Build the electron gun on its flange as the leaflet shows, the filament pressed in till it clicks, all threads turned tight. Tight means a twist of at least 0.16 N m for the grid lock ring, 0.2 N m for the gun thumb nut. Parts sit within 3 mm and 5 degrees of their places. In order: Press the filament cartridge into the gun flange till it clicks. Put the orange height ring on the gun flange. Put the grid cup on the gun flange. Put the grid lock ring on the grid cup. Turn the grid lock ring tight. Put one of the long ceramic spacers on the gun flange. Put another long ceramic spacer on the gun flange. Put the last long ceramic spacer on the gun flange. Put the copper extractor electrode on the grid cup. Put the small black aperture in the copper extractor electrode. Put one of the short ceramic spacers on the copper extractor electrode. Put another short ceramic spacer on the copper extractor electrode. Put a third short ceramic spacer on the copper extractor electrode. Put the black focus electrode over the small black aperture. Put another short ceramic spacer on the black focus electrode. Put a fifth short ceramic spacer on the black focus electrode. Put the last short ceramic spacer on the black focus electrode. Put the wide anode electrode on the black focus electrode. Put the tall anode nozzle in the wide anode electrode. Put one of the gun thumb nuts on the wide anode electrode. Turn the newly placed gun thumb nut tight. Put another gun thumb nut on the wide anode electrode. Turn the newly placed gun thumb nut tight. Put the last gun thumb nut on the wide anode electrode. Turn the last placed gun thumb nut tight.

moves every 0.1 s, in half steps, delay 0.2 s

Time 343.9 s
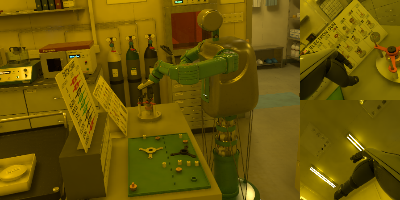C518 R509584756407463494536407502096t515488623i521606624m504606625e565605826 L483633657499600505600502492017t516476624i515431626m507456574e543581585

L493552405506490499500
L492552407504490501500
L492550407503490500500
L492546413504492498500
L494542424504492498500
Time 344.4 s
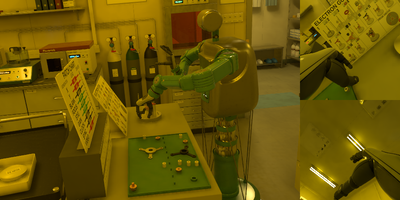C518 R509584756407463494536407502096t515488623i521606624m504606625e565605826 L481647632499600509600501501017t516476624i515431626m507456574e557586575

L496532443503494500500
L497518465502496501500
L498508486
hold
L500500500
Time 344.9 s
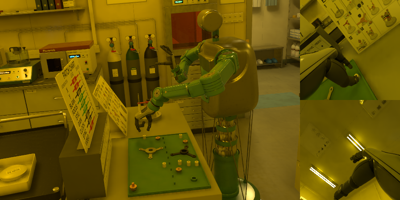C518 R509584756407463494537407502096t515488623i521606624m504606625e565605826 L480656617499599512600500506017t516476624i515431626m507456574e562588572

hold
L500502500t500498500i500502500
L500510500t500496500i501505499
L500520500t500499500i500502500
L500530500
L500536500e492508507
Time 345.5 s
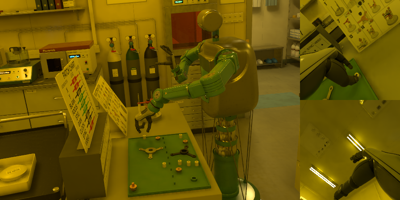C518 R509584756407463494536407502096t515488623i521606624m504606625e565605826 L479658616499599512600500506013t516473624i516434625m507456574e562588572

L500530500
L502520501
L500510500
hold
hold
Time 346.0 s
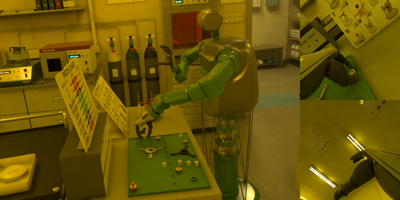C518 R509584756407463494536407502096t515488623i521606624m504606625e565605826 L480664617499599512600500506015t516474624i515433626m507456574e561590573

hold
Lt499496500i500506500
hold
Lt499496500i500507500
Lt500496500i500507500
Lt501496500i501507500
Lt500496500i501507499
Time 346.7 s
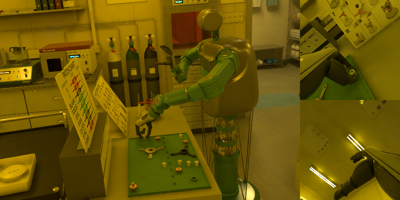C518 R509584756407463494537407502096t515488623i521606624m504606625e565605826 L479664616499599512600500506007t515470624i515439626m507456574e561590573

Lt500497499i501506498
Lt501492497i502509496m500500498
Lt501487496i502512495m500500497
L500498500i502511496m500500497
L500484503m500500497
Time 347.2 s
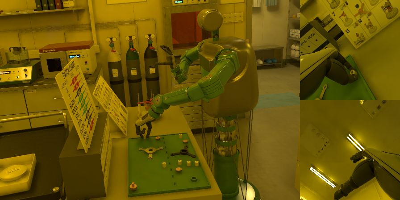C518 R509584756407463494537407502096t515488623i521606624m504606625e565605826 L479664616499599512600500506004t515469624i516444625m507456573e561590573

L500466510m500500497
L496450535500506500500m500500497
L493440561500514500500
L492436578500516500500i501512496m500500497
L491438582500518500500e460476522
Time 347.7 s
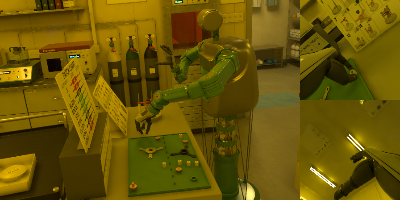C518 R510584756407463494537407502096t515488623i521606624m504606625e565605826 L479656621499599512600500503003t515468624i516443626m507456568e559588574

L492440585501518498500e456474527
L492438585500518497500m500500497e455474531
L492438585500518500500e454474535
L492440585500518500500
L490440587500518500500
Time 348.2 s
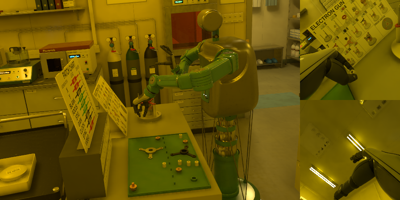C518 R509584756407463494537407502096t515488623i521606624m504606625e565605826 L477640644502599512599500487003t515468624i516443626m507456564e547581581

L490440587500518500500
L491446589500518500500
L490454594502518501500e455472561
L489468598502518501500
L490480599500516500500
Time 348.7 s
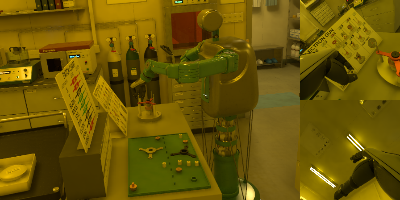C518 R509584756407463494537407502096t515488623i521606624m504606625e565605826 L474624667504599511596500471003t515468624i516443626m507456563e535574595

L493494593500516500500
L491500582502514501500
L494504559502510501500
L496504538500506500500
L498502516
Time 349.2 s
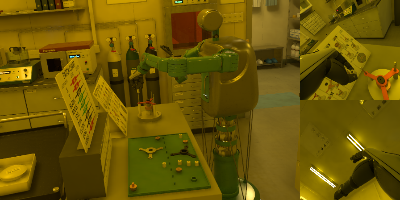C518 R509584756407463494536407502096t515488623i521606624m504606625e565605826 L472621691505599511590500457003t515468624i516443626m507456563e526574612

L499500504
L500500500502500501500
hold
hold
L498504499
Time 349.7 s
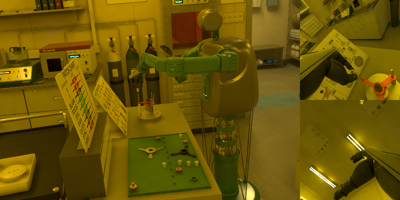C518 R509584756407463494537407502096t515488623i521606624m504606625e565605826 L472622695505599511590500455003t515468624i516443626m507456563e525574613

L497508500
L497512500
L500514500
L500514500
L500512500
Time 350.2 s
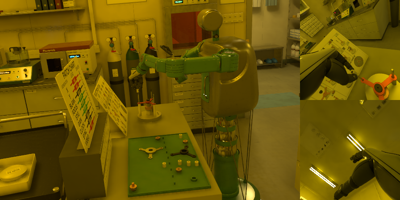C518 R509584756407463494536407502096t515488623i521606624m504606625e565605826 L471624695505599511590500456003t515468624i516443626m507456563e525576614

L500508500
hold
hold
hold
L500518500499500502500e500502500
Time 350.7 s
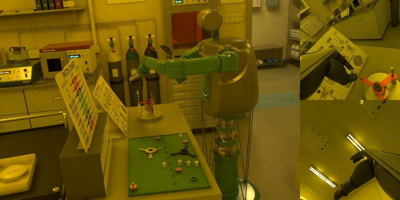C518 R509584756407463494537407502096t515488623i521606624m504606625e565605826 L471626695505599511590500456003t515468624i516443626m507456563e525577613

L500538500e499512502
L500554500e499524502
L500564500
L500548500
L500528500
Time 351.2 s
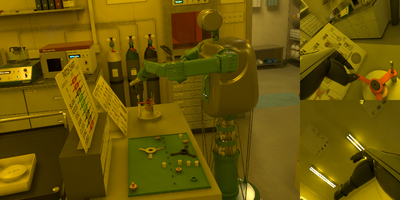C518 R509584756407463494536407502096t515488623i521606624m504606625e565605826 L471636695505599511590501455003t515468624i516443626m507456563e525581614

L500512500
hold
hold
Lt501491497i501509497m500499499
Lt500497499i500503499m500499500
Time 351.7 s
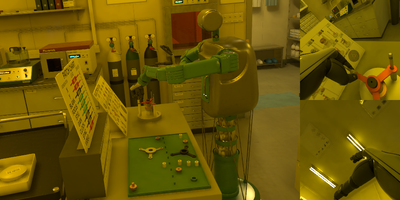C518 R509584756407463494537407502096t515488623i521606624m504606625e565605826 L471640695504599511590501455005t515469624i516443626m507455563e525583614

Lt500501500i500499500m500501500
L500496500t500501500i500499500m500501500
L500484500t500502500i500498500
L500464500t500502500i500498500
L501436498t500505500i499493499m500500502
L505416494t500505500i499491499m500500505e503450492
L520422475t500503500i499493500m500500504
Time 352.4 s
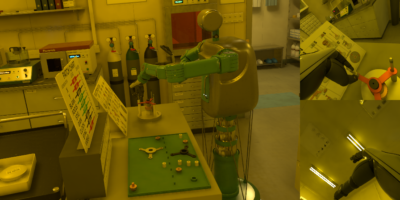C518 R509584756407463494536407502096t515488623i521606624m504606625e565605826 L471632694504599511590501456009t515472624i516439626m507456563e525580613

L539448454t501500500m499500507
L548496439
L552538434t500499500m500500505
L554564435t500499500
L552566437m500500502
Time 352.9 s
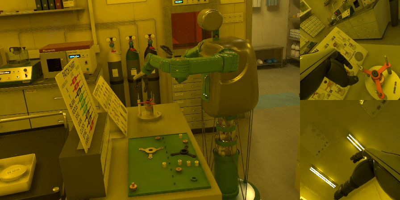C518 R509584756407463494537407502096t515488623i521606624m504606625e565605826 L481625682504599511590501456015t515474624i515432626m506457572e532575600

L552566437
L552566437e551526441
L549560442
L541552448
L530538462
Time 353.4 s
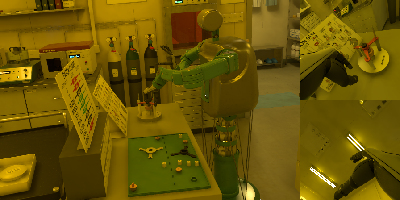C518 R509584756407463494536407502096t515488623i521606624m504606625e565605826 L496643664504599511590501456014t515474624i515432626m506457574e545584583

L520524478
L507512491
hold
L500500500
hold
